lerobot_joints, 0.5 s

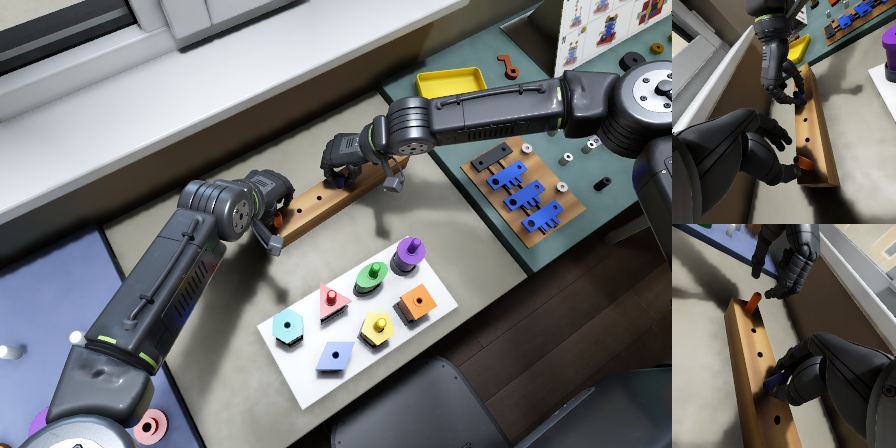R joints 93 31 -112 88 83 -34 17, 588 -61 850, 0 0 -100, 70 71 0, 10, tips 12 25 105, 20 47 106, 5 47 106, -8 33 55, -18 33 50. L joints 97 35 -111 88 106 -37 -15, 577 76 887, 0 0 -100, -50 87 0, 26, tips 12 -20 105, 20 -59 105, 5 -59 106, -8 -34 55, -18 -32 50. Torso joints 664. Base. Camera 300 172 1535, 29 -24 -93, -54 -84 5
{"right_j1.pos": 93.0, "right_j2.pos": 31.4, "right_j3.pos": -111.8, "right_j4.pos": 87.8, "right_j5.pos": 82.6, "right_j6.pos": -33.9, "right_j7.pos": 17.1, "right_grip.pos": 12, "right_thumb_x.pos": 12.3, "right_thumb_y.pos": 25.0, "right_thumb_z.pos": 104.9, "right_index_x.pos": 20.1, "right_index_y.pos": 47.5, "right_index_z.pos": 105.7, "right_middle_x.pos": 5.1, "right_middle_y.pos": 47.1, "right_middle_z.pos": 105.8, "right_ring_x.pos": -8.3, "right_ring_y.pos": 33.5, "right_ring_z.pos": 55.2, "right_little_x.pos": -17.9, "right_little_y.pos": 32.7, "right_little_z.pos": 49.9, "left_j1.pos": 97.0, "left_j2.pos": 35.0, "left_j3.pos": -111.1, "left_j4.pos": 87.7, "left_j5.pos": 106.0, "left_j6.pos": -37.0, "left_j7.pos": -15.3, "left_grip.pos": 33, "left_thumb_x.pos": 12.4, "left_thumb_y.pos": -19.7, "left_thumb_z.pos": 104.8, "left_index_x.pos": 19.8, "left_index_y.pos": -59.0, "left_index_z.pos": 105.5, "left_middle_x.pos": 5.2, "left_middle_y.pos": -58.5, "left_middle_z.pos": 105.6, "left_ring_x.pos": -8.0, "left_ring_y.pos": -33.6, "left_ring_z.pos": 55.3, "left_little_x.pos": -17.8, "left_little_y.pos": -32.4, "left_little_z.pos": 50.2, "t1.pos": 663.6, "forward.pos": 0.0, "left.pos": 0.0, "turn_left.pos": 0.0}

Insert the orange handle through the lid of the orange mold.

{"right_j1.pos": 97.2, "right_j2.pos": 32.8, "right_j3.pos": -109.3, "right_j4.pos": 90.0, "right_j5.pos": 86.4, "right_j6.pos": -38.7, "right_j7.pos": 15.8, "right_grip.pos": 0, "right_thumb_x.pos": 13.4, "right_thumb_y.pos": 34.0, "right_thumb_z.pos": 102.9, "right_index_x.pos": 19.3, "right_index_y.pos": 44.0, "right_index_z.pos": 104.5, "right_middle_x.pos": 5.1, "right_middle_y.pos": 45.0, "right_middle_z.pos": 104.5, "right_ring_x.pos": -8.3, "right_ring_y.pos": 33.4, "right_ring_z.pos": 52.0, "right_little_x.pos": -17.0, "right_little_y.pos": 32.7, "right_little_z.pos": 47.1, "left_j1.pos": 97.0, "left_j2.pos": 35.0, "left_j3.pos": -111.1, "left_j4.pos": 87.7, "left_j5.pos": 106.0, "left_j6.pos": -36.9, "left_j7.pos": -15.2, "left_grip.pos": 33, "left_thumb_x.pos": 12.6, "left_thumb_y.pos": -19.1, "left_thumb_z.pos": 104.8, "left_index_x.pos": 19.8, "left_index_y.pos": -59.4, "left_index_z.pos": 105.4, "left_middle_x.pos": 5.2, "left_middle_y.pos": -58.6, "left_middle_z.pos": 105.5, "left_ring_x.pos": -8.1, "left_ring_y.pos": -33.6, "left_ring_z.pos": 55.3, "left_little_x.pos": -17.2, "left_little_y.pos": -32.5, "left_little_z.pos": 49.5, "t1.pos": 663.8, "forward.pos": 0.0, "left.pos": 0.0, "turn_left.pos": 0.0}
